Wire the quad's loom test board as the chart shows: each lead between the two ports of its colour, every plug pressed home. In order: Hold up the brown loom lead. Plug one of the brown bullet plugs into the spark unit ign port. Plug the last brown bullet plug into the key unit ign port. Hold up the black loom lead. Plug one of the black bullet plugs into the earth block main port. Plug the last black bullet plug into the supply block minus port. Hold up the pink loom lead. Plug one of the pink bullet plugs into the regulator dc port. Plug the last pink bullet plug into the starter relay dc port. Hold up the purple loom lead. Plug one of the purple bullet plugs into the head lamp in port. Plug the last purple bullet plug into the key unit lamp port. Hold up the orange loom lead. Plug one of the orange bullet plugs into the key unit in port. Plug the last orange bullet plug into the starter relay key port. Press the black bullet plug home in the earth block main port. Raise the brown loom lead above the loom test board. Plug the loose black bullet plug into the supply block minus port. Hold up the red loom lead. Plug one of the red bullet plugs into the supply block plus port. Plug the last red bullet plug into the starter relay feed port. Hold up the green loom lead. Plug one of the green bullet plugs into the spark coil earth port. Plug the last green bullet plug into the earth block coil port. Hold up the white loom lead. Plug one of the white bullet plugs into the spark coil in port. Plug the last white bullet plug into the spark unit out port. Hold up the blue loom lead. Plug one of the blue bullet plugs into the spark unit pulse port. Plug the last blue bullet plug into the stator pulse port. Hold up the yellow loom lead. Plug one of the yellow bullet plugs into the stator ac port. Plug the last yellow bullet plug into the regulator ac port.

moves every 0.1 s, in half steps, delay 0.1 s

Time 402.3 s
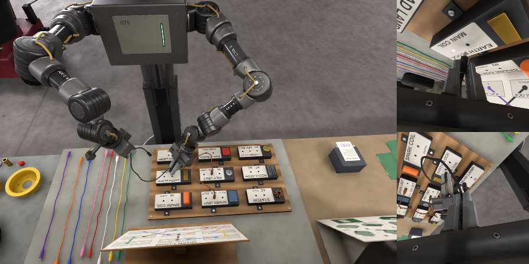C552 R440685372525593528425500567003e381605399 L468738378449576460562500422010e555650421

hold
hold
hold
hold
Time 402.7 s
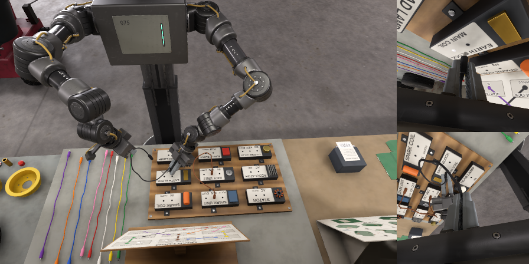C552 R440685372525593528425500567003e381605399 L468738378449576460562500422010e555650421

hold
hold
hold
hold
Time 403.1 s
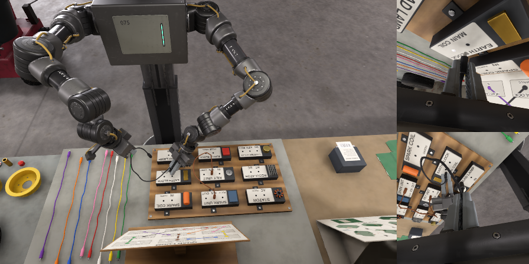C552 R440685372525593528425500567003e381605399 L468738378449576460562500422010e555650421

L502506500496500504500
L502510500495500509500
L504516500495500509500
L502518500
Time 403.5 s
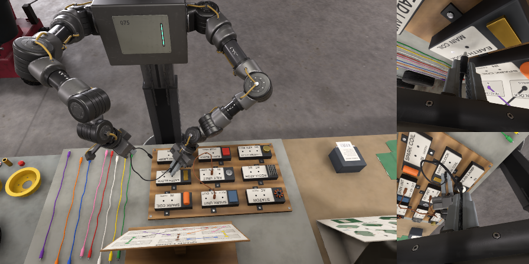C552 R440685372525593528425500567003e381605399 L469740378446573458562500422010e557653423

L500522500498500502500
L498522500
L500522500
L500524500
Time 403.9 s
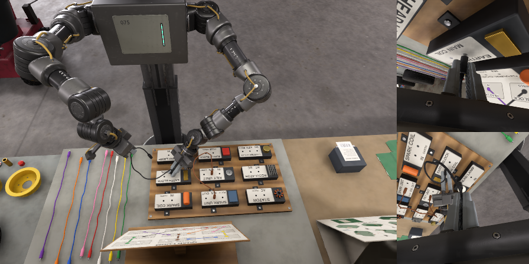C552 R440685372525593528425500567003e381605399 L469743378445572457562500422010e557657424

L500524500
hold
hold
hold
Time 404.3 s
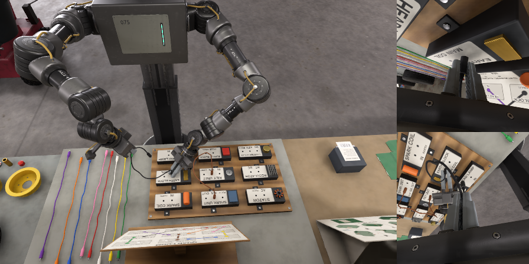C552 R440685372525593528425500567003e381605399 L469744378445571456562500422010e556658425

hold
L500504500
L500496500
L500494500
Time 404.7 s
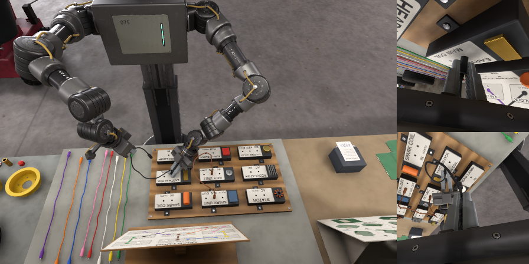C552 R440685372525593528425500567003e381605399 L469744378446572457562500422010e556657424

hold
L500494502498500500500
hold
hold
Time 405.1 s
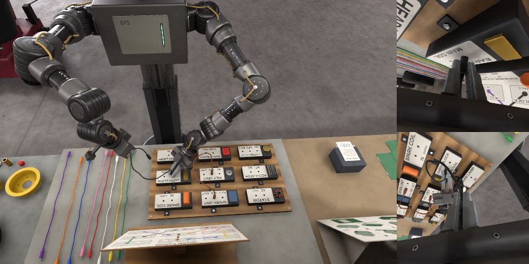C552 R440685372525593528425500567003e381605399 L469744378446572457562500422010e556657424

hold
hold
hold
hold
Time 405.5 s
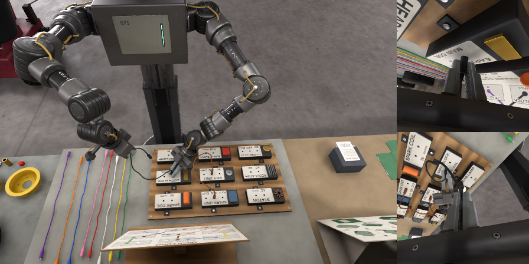C552 R440685372525593528425500567003e381605399 L469744378446572457562500422010e556657424

hold
hold
R500498502
hold
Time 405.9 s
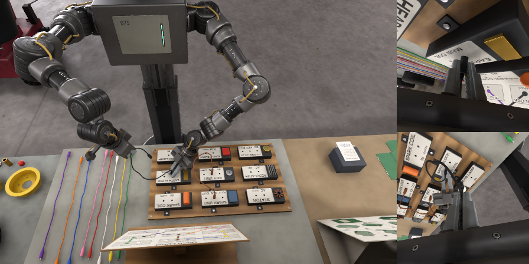C552 R440685372525593528425500567003e381605399 L469744378446572457562500422010e556657424

hold
hold
hold
hold
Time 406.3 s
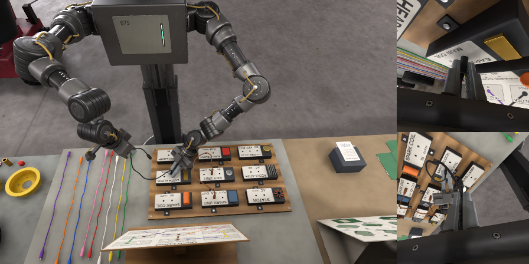C552 R440685372525593528425500567003e381605399 L469744378446572457562500422010e556657424

hold
hold
L502506502
L502514502
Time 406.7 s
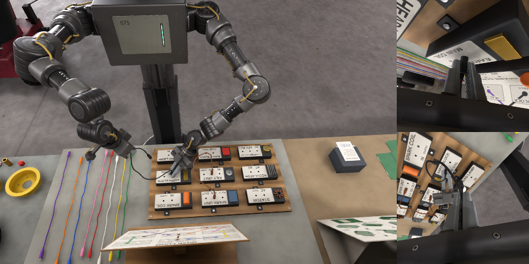C552 R440685372525593528425500567003e381605399 L469744378446572457562500422010e556657424

L502516502e494506499
hold
hold
L500516502502500498513
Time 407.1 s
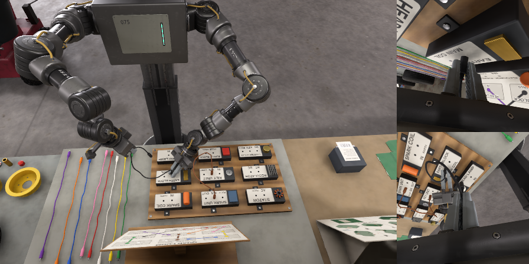C552 R440685372525593528425500567003e381605399 L469744378445571456562500422010e556657424

L500508502
L500502502
L500500500
L504496502
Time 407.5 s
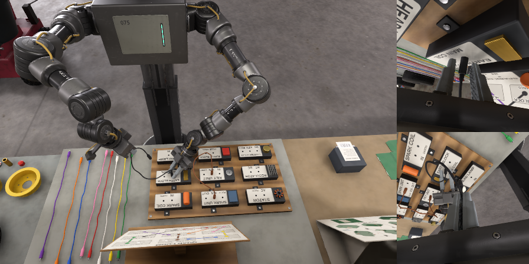C552 R440685372525593528425500567003e381605399 L469744378446572457562500422023e556657424

L515484513
L524464522
L513436527
L492414527500502500540e522446496
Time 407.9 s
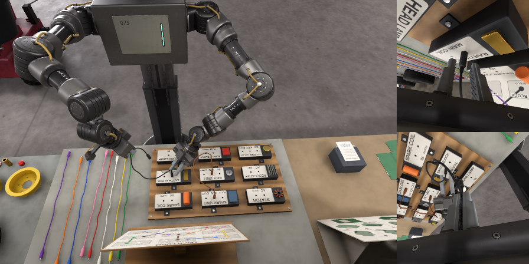C552 R440685372525593528425500567003e381605399 L472737381446572457562500422023e561652426

L460396522502502500540e496430474
L433390514506500495540e463418451
L432404508514500483528e419392429
L452424502525502468500e391370424
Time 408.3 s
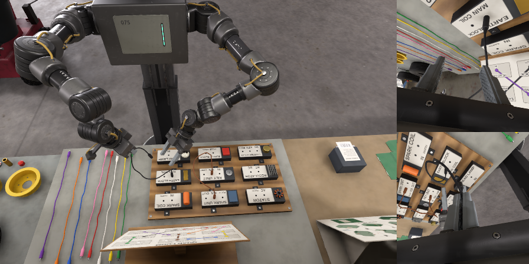C552 R440685372525593528425500567003e381605399 L462716385448576460562501421070e555636417

L476448498532500459500e378378437
L494468497532498457500e386408456
L502480500525498466500e411436474
L502486500516500478500e438458486
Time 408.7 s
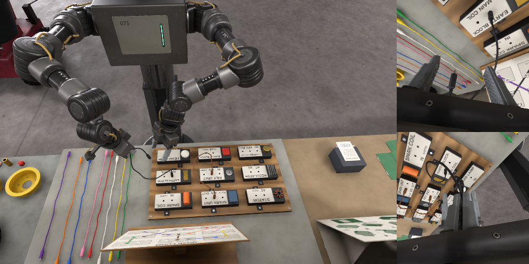C552 R440684372525593528425500567003e381604399 L458708384471593477562500422070e534616408

L502496502509500489500
hold
hold
hold
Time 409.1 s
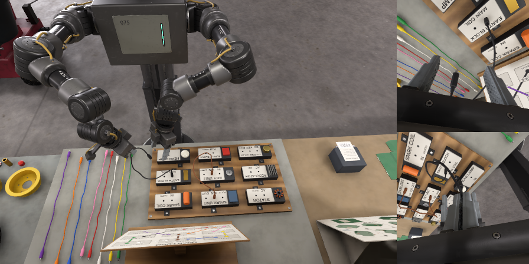C552 R440685372525593528425500567003e381605399 L459707385475595481562500422070e530613407

hold
hold
hold
hold
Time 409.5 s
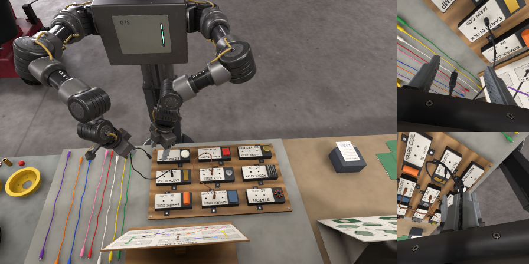C552 R440685372525593528425500567003e381605399 L459707385475595481562500422070e530613407

hold
hold
hold
hold
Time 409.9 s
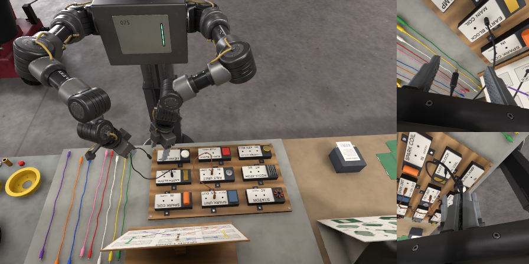C552 R440685372525593528425500567003e381605399 L459707385475595481562500422070e530613407

hold
L486498495502500498474
L471494489504500496500
L462496483503500494500
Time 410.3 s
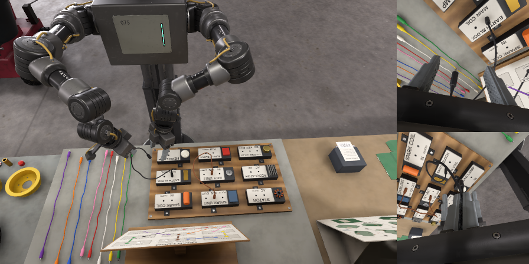C552 R440685372525593528425500567003e381605399 L456707384476595482562500422063e526613406

L462500481
L468506481
L476506484
L489504491500500500500
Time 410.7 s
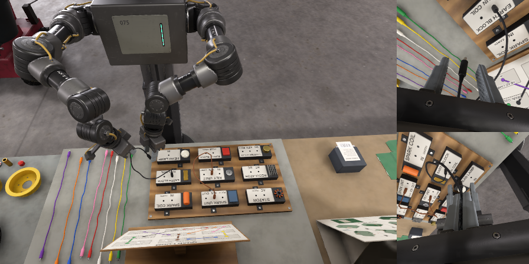C552 R440685372525593528425500567003e381605399 L449708380479596483562500422044e518614405

L498502496
hold
L498500502500500500460
L498500502500500500460
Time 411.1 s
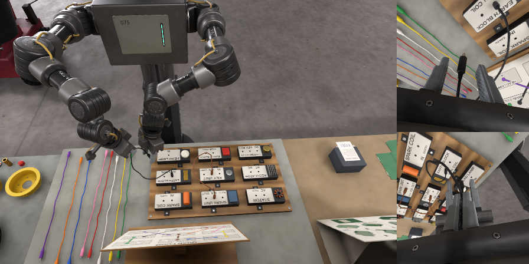C552 R440685372525593528425500567003e381605399 L449708379479596483562500422044e517614405

L500500500500500500460
L500500500500500500470
hold
hold
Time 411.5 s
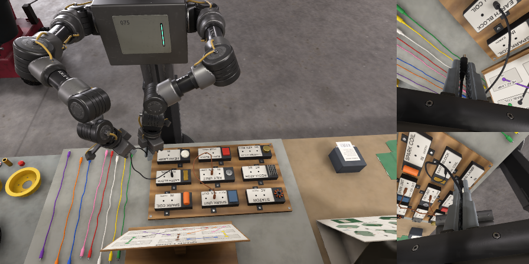C552 R440685372525593528425500567003e381605399 L449708379479596483562500422010e517614405

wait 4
R500500500500500500528
hold
hold
hold
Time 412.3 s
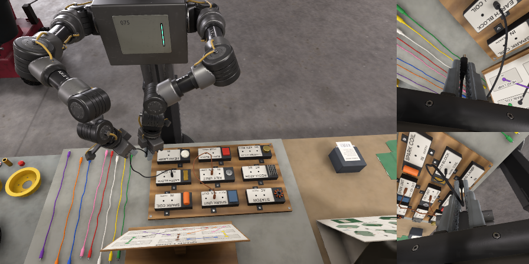C552 R440685372525593528425500567029e381605399 L449708379479596483562500422010e517614405

hold
hold
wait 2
R494490499 L511500507500502500500
R479474492 L530502515500508502500
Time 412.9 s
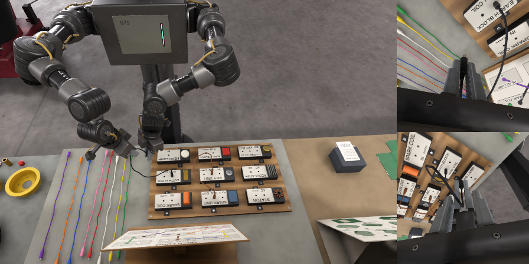C552 R440685372525593528425500567031e381604399 L449708379479596483562500421010e518614405

R455478492496494500513 L561504531499516506500e577496513
R430502500490486501500 L591508546499522508500
R415544512486476503500 L612508558497528510500
R416580524482470504500 L620510563497532512500
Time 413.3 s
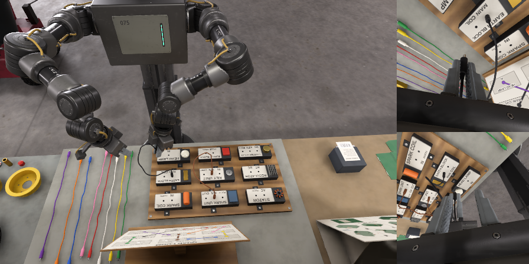C552 R429683371523594525421503561044e370602400 L463709386473595485552501414010e539615410

R419606531480466504500 L622510565497532514500e658520576
R419614533480464504500e432542504 L624512565497532514500e651516591
R421614533480464506500e446540505 L622514563495530512500e638518602
R421612533481464508500 L618524564493530513500e622526609
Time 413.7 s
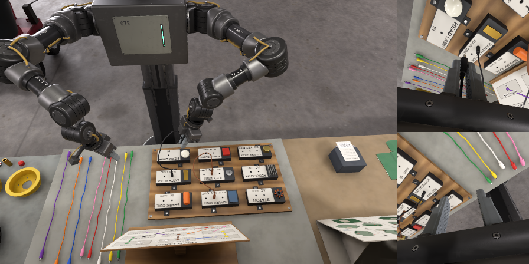C552 R412705377515597517408507539044e356611400 L488711400461592490531502405010e570618428

R419616535483464508500 L599542555495526511500
R419612533483464508500 L570562538495518509500
R421610531485464509500 L538582519496510504500
R424604527487466509500e448588521 L517592507e503568510
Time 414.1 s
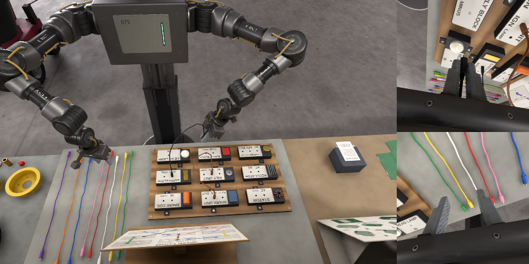C552 R396728384506600507401505514044e348622402 L507721410453588493515500401010e584628442

R438586522489472507500e452584522 L504584500e492562497
R453560516490482505500e466556519 L500564500e492548497
R477530510494490505500e487530509 L500540502
R491512507498496502500e494518505
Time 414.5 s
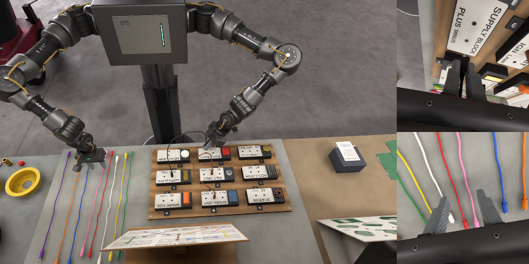C552 R384744388501600500400501496044e341635406 L507737410453588493514500401010e582638442

L502504500
R500500500
hold
hold
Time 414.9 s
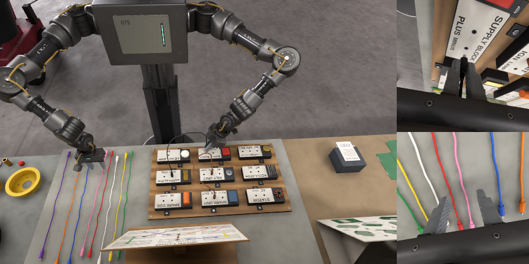C552 R384745389500600500400500495044e340636406 L508738410453588493515500401010e582638442

hold
hold
R502520496500500500480
R501542492
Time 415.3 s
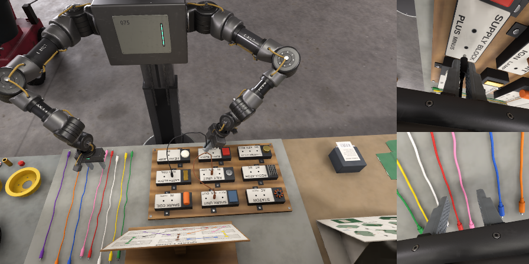C552 R384745389500600500400500495044e340637406 L508738410453588493515500401010e582638442

R501556492500498502500
R501554492 L500502500
R502542496e507540507 L502512500
R500526500498500500476e495534511 L502522500
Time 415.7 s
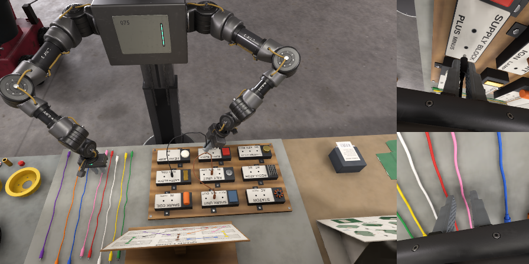C552 R384756387499600500400499494024e344645406 L508739410453588493515500401010e582639442

R498512502 L500526500
L500526500
L500524498
R500502500 L500526500
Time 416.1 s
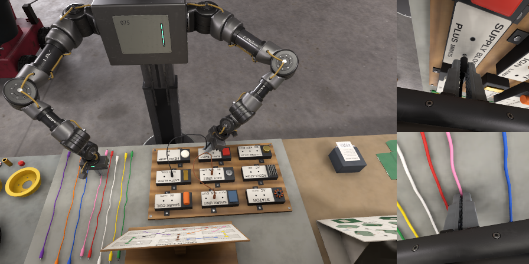C552 R384758387500600500400500494003e343648407 L508743410453588493515500401010e581642441

L500522500502500500500
hold
hold
L502504500
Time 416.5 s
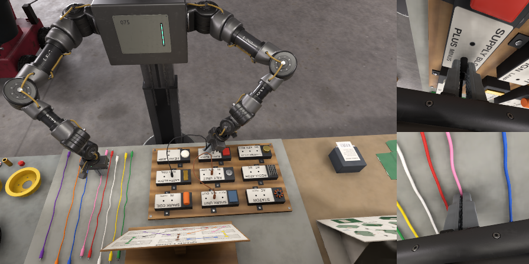C552 R384758387500600499400500494003e343648407 L508745410452588493514500401010e580643441

L502496500
L502494500
hold
hold
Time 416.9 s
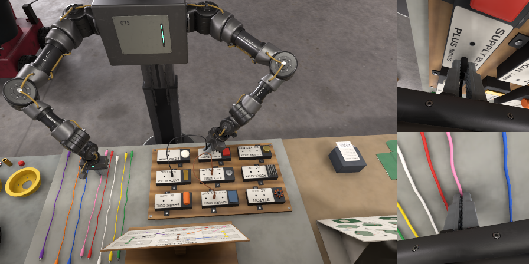C552 R384758387499600500400499494003e343647407 L508745410452588494514501401010e581643441

R500480500 L500496500500500500513
R500454500 L500498500
R500418498500496500500
R500394500502490500500 L502498502
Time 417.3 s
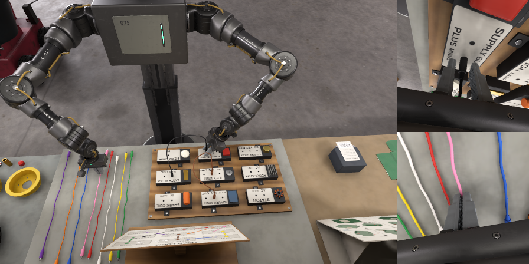C552 R384750387500600499400500493003e341642407 L508744410452588494514501401023e581642441

R500376500502484500500 L510482503
R500372500502478500500e478402502 L520462504
R500368500500474500500 L528436503
R500364500500472500500 L529416505e533442533
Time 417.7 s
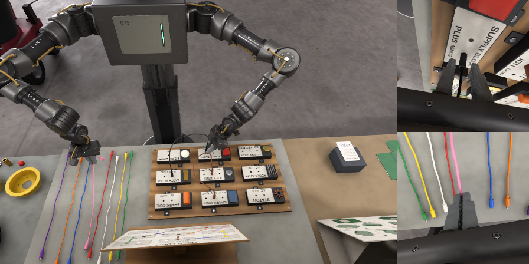C552 R384723387500600499402500478003e336623407 L511737410452588493515501401023e584637444

R500366502502474500500 L524394504e531430533
R500368500502474500500 L518378504500500500500e530426537
R498372500502474500500 L506368499500496498500
R500380500502476500500e502400524 L488370497502492498500
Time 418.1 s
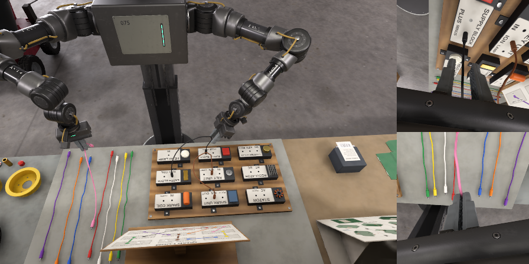C552 R384696387500600499408500461003e333604411 L515713411453588492516500401023e590623452

R500406500502482500500e508412523 L447398491504480496500
R500430500500490502500e506440518 L406432482505470493500
R498450498e501470512 L377468475505462493500
R497456494500498500500e501470512 L367488470504460496500
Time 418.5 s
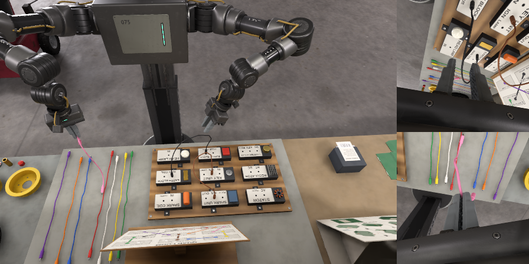C552 R384680387500600499412499453003e333591415 L500697408458590486534501406023e582613440

R500454498e505460516 L363498472502458496500
R510448503e514448517 L365498476500458496500
R533458511e527456508 L368502480500458498500
R554476515 L372510480498460500500
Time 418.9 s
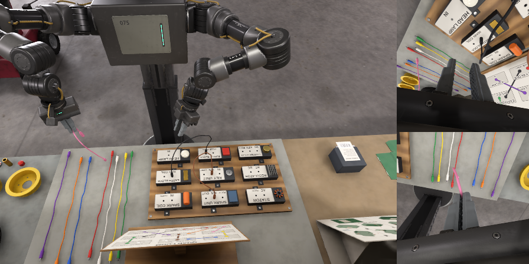C552 R387671388500600500412500452002e336582417 L472698402467591475560500420023e551609416

R566490516 L378534479498466500500
R570494516 L388558478498474502500e351538453
R572494516 L402588483500486502500e381568469
R570496518 L421606487500494500540
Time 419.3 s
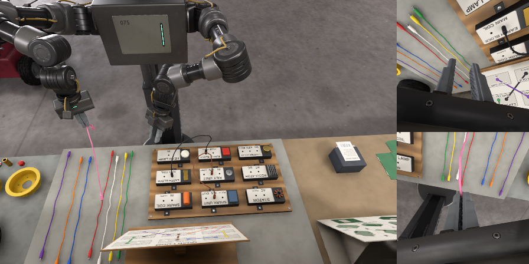C552 R400669391500600500412500452002e347580414 L448709398472591469574500433023e521616405

R566508518 L431616490500498500540
R558526515 L435616490498500500540e434606502
R537550509 L441608489498500502536e441592509
R516562503 L445598491e447580513
